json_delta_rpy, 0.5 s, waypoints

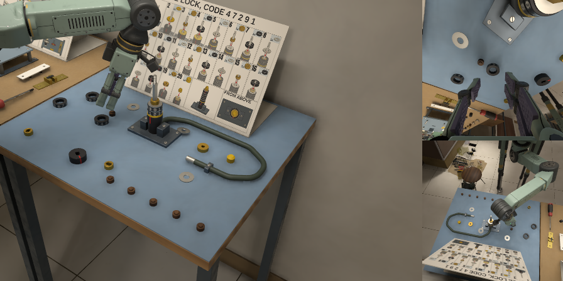R 763 27 83, -22 31 -93, -81 -58 0, 49. Base. Camera 80 -643 679, 70 37 -61, 52 -85 8

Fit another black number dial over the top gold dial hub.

{"arm": {"position": {"x": -1.5, "y": 3.1, "z": -31.1}, "rotation": {"roll": 1.6, "pitch": 1.1, "yaw": 2.0}}, "base": {"forward": 0.1, "left": 0.2, "turn_left": 0.0}}
